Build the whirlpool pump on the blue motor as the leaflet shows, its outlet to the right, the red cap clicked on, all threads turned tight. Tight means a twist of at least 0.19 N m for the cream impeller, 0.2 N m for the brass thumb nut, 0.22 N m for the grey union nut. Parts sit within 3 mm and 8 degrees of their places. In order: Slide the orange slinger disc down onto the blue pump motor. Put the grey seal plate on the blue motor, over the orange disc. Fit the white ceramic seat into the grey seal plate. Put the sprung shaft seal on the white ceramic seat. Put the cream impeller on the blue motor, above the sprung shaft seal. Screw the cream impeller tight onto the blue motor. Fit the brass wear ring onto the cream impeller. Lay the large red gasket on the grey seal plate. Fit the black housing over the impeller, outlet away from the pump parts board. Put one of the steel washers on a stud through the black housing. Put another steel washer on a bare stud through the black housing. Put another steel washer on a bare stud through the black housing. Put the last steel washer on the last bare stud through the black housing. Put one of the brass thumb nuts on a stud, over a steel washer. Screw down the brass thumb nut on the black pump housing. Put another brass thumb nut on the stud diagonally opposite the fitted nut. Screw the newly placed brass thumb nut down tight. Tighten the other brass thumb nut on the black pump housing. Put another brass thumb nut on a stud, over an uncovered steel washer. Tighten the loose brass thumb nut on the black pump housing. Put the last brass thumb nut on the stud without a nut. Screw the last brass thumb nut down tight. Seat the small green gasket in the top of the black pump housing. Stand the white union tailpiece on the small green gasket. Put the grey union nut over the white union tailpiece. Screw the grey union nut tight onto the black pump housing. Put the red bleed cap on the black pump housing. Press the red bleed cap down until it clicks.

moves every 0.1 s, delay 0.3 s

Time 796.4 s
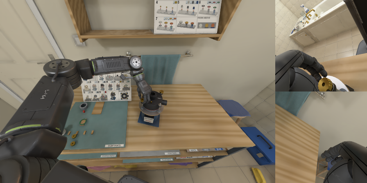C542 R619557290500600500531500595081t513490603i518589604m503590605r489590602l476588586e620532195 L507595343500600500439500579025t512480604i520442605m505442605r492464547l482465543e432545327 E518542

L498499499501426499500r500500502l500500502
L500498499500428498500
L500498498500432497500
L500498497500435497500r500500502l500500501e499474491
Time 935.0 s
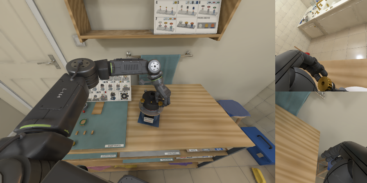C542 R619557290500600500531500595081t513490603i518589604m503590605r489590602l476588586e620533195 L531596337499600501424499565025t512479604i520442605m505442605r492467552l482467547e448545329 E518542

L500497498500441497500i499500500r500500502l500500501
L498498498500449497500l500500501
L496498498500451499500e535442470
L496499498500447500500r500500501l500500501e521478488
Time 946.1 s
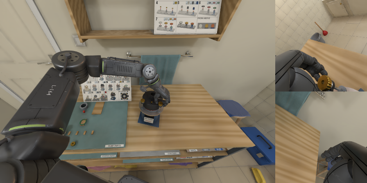C542 R619558290500600500531500595081t513490603i518589604m503590605r489590602l476588586e621533195 L532597337498600501404498527025t513479604i520442606m505442605r492466552l482466548e441536327 E518542

L497498499
hold
hold
hold
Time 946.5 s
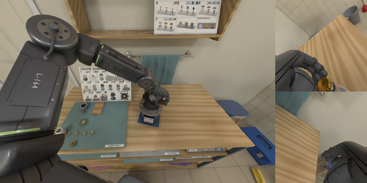C542 R619558290500600500531500595081t513490603i518589604m503590605r489590602l476588586e620533195 L532597337499600500404499473026t512480604i520442606m506442605r492466554l482467549e447514319 E518542

hold
hold
hold
hold
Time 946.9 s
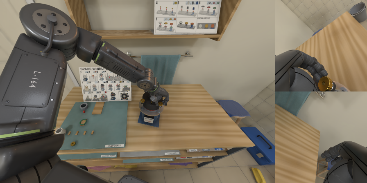C542 R619558290500600500531500595081t513490603i518589604m503590605r489590602l476588586e621533195 L532597337500600500405500469025t513479604i520442606m506442605r492466556l482467550e449512318 E518542

L499499499
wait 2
Lt500496500i500506500m500505500
hold
Lt500498500m500505500
Lt500495499i499502499m500501499r500500499l500500499
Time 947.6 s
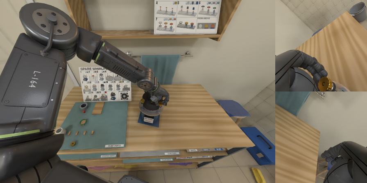C542 R619558290500600500531500595081t513490603i518589604m503590605r489590602l476588586e621533195 L532597337499600500405499469025t513479604i520442606m506442605r492466556l482467550e449512318 E518542

L499500499t502482495i498508497m499506497r500500498l500500498
Lt503471488i497513494m499511494r500500497
L499500499500506500500t504468485i498515494m499513494l501500498
L500500499500517500500i498515494r500500498l501500498
L500499500500533500500t504467484i498517493m499515493r500500498
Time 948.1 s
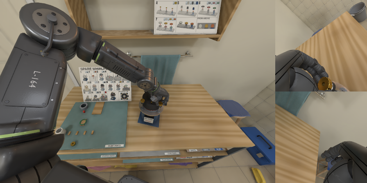C542 R619558290500600500531500595081t513490603i518589604m503590605r489590602l476588586e621533195 L532597337499600500405499469018t513477604i520447605m505446604r492466554l482467549e449512318 E518542

L499499500500549500500t503468485i497516494r500500498l500500498
L499499500499561499500t503470487i498514495m500513495r500500498l500500498e487579526
L498499500499567499500t501473489i498512496m501510496r500500498
L499499500498570498500t500477491i498511497m501508497r500500498l500500498e527553514
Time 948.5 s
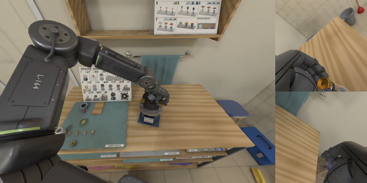C542 R619558290500600500531500595081t513490603i518589604m503590605r489590602l476588586e621533195 L532597337498600501401498487016t513476604i520448605m504447604r492466552l483467547e445519322 E518542

L499499499498571498500t498481493i498509497m500507497r500500498
L499499499498561498500t498484495i498508498m500506498l500499498
L499499499498541498500t497487496i499507498m500505498r499499499
Lt497488496
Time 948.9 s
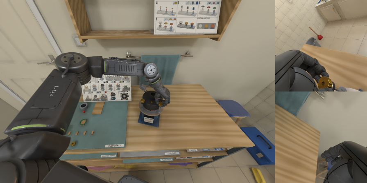C542 R619558290500600500531500595081t513490603i518589604m503590605r489590602l476588586e621533195 L532597337498600502415497553016t515475604i520447605m505447605r492467550l482467545e443540329 E518542

L499499499m500505498r499499499l500499499
Lt498486496m500506498r500499499
Lt499481494i498510497m500508497
Lt500478492i498511496m500510496r500499499l500499500
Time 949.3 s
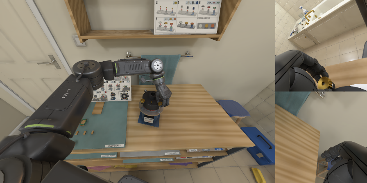C542 R619558290500600500531500595081t513490603i518589604m503590605r489590602l476588586e620533195 L532597337500600500445500584017t513476604i521447606m505446605r492466548l482466543e453547330 E518542

Lt500489497i499506498m500505498
Lt500501500i500499500m499500500r500501500l500501500
Lm500499500r500501501l500501500
Lt500502500i500498500m500498500
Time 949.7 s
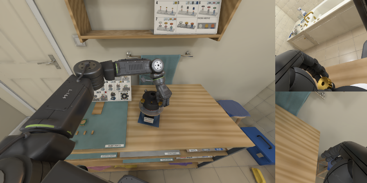C542 R619558290500600500531500595081t513490603i518589604m503590605r489590602l476588586e621533195 L532597337500600500447500585017t513476604i521447605m506446605r492465547l482465543e454547330 E518542

Lt500502500i500498500m500497500
Li500498500
Li500498500m500499500
Li500497500r500500501l501500501
L498500499500493500500r500501502l501501504e496496500
L498500499500480500500i499499500m500499500r500500505
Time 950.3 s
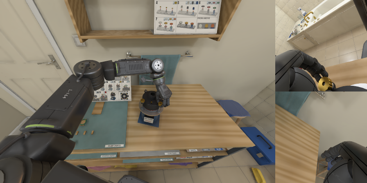C542 R619558290500600500531500595081t513490603i518589604m503590605r489590602l476588586e620533195 L532597337500600500447500585024t513479604i521444605m505443605r492466548l482466543e454547330 E518542

L498500499500464500500r500500504
L498499499500449500500e463480496
L498499499500439500500r500500502l500500501
L499498499500434499500l500500501
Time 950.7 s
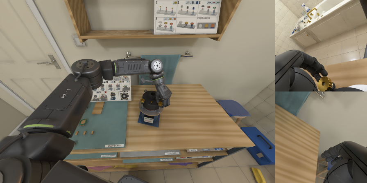C542 R619558290500600500531500595081t513490603i518589604m503590605r489590602l476588586e620533195 L532597337500600500438500579025t513480604i520442605m505442605r492466551l482467546e452546330 E518542

L499498498500435498500r500500502l500500501e486441483
L500498498500439498500r500500502l500500501
L500498498500445498500l500500501
L498498499500459498500l500500501
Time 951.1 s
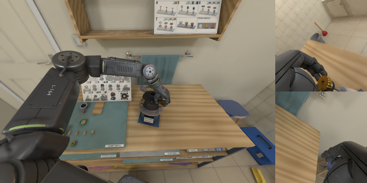C542 R619558290500600500531500595081t513490603i518589604m503590605r489590602l476588586e621533195 L532597337498600501404498527026t513480604i520442605m505442605r492466554l482467548e442538328 E518542

Ll500500501
Lt500499500l500500501
hold
hold
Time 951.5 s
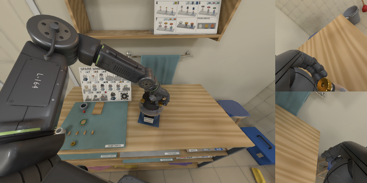C542 R619558290500600500531500595081t513490603i518589604m503590605r489590602l476588586e620533195 L532597337499600500404499473027t513481605i520442605m505442605r492466555l482467549e446516320 E518542

L499499499
hold
Lt500498500i500502500m500501500
Lt500495500i500505500m500505500
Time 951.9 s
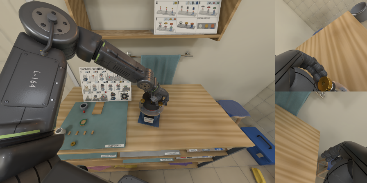C542 R619558290500600500531500595081t513490603i518589604m503590605r489590602l476588586e621533195 L532597337500600500406500467026t513480605i520442605m505442605r492466555l482467549e449511317 E518542

Li500505500
Lt500499500m500504500
Lt501491498i500503499m500502499
Lt502478492i499509496m500507496r500500498l501500498
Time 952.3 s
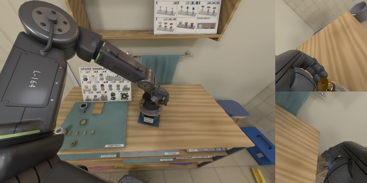C542 R619558290500600500531500595081t513490603i518589604m503590605r489590602l476588586e620533195 L532597337500600500406500467022t513479605i520445606m505444605r492466555l482467549e449511317 E518542

Lt503468486i498514494m499512494
L499500499500509500500t503470487i498513495m499511495r500500497
L500499499500521500500t504468485i497515494m499513494l500500498
L500499499500538500500m500512494r500500498
L499499500500553500500t505471487i498514495m500511495r500500498l500500498
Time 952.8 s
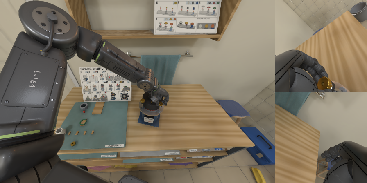C542 R619558290500600500531500595081t513490603i518589604m503590605r489590602l476588586e621533195 L532597337499600500405499467017t512476604i520447605m505447604r492466554l482467548e449511317 E518542

L499499500499563499500t505473488i499512495m500509496r500500498l501499498e490578525
L499499499499569498500t503475490i499511496m500507497r500500498
L499499499498571498500t501478491m500506497r500500498l500499498e530550513
L499499498498570498500t500480492r500500498
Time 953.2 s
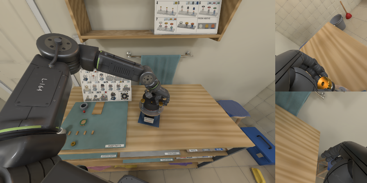C542 R619558290500600500531500595081t513490603i518589604m503590605r489590602l476588586e621533195 L532597337498600501400498505016t513476604i519447605m505448604r492466551l482467546e442526324 E518542

L499499498498555498500
L499499498498535498500t500478491m500508497r500499498l500499499
L499499498t501475489i498514495m500509496
Lt501473489i498515495
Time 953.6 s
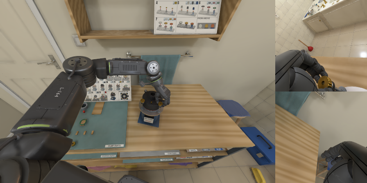C542 R619558290500600500531500595081t513490603i518589604m503590605r489590602l476588586e621533195 L532597337499600502429498570017t514475604i520445605m505447604r492466549l482466544e447543329 E518542

Lt501471488i498517495m500511496r499499499
hold
Lt501475490i498514495m500510496
Lt501489497i499505498m500504498
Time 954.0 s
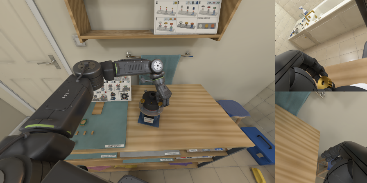C542 R619558290500600500531500595081t513490603i518589604m503590605r489590602l476588586e620533195 L532597337500600500445500584016t513475604i520446605m505447604r492465548l482465543e453547329 E518542

Lt501500500i499499500m500499500r501501500
Lt501501500i500498500
Lt501501500i500497500m500498500
Lt500501499m500498499
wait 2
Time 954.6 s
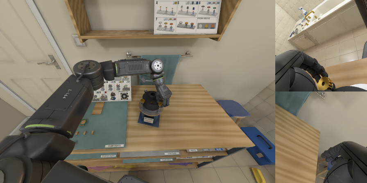C542 R619558290500600500531500595081t513490603i518589604m503590605r489590602l476588586e620533195 L532597337500600500445500584021t513478605i520445605m505446604r492466547l482465543e453547330 E518542

L498499499500499500500t500499500
L499499499500489500500
L499499499501475500500e480491499
L499500500501458500500
L498500500501445500500e462474494
L498499499500437499500t501499500
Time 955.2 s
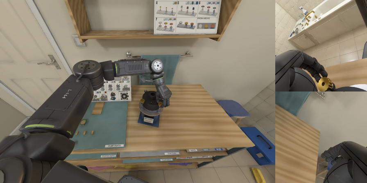C542 R619558290500600500531500595081t513490603i518589604m503590605r489590602l476588586e620533195 L532597337500600500444500583023t513479604i520443605m505444604r492466547l482465543e453547330 E518542

L498498499500433499500e476449486
L499498498500436498500r500500501e494435480
L500498498500442498500t500501500m500500501l500501501
L499498498500449497500m500499501r500500502e538416463
